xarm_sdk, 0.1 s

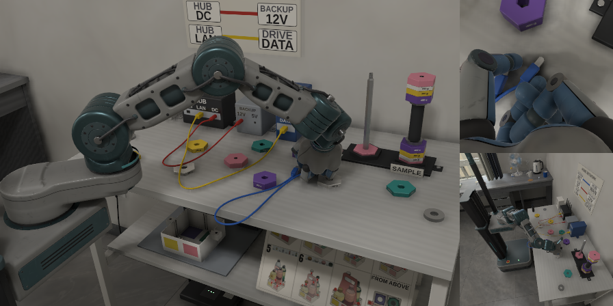R 567 -420 804, 47 30 -83, -17 -89 -42, 3, tips 0 -39 159, -21 0 86, 0 -18 115, 6 0 144. Base. Camera -444 -808 1442, 75 48 -47, 50 -86 -7
arm.set_servo_cartesian([566.8, -419.5, 803.6, -153.3, -21.5, -21.4])
arm.set_gripper_position(14)
arm.move_thumb(0.0, -39.5, 159.3)
arm.move_index(-21.4, 0.0, 85.6)
arm.move_middle(0.0, -17.8, 114.6)
arm.move_ring(5.9, 0.0, 144.3)
base.move(0.0, 0.0, 0.0)

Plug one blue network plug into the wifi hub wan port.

arm.set_servo_cartesian([562.5, -418.4, 803.2, -153.4, -21.5, -21.5])
arm.set_gripper_position(0)
arm.move_thumb(0.0, -40.4, 159.3)
arm.move_index(-22.3, 0.0, 94.6)
arm.move_middle(0.0, -23.8, 99.4)
arm.move_ring(5.6, 0.0, 144.5)
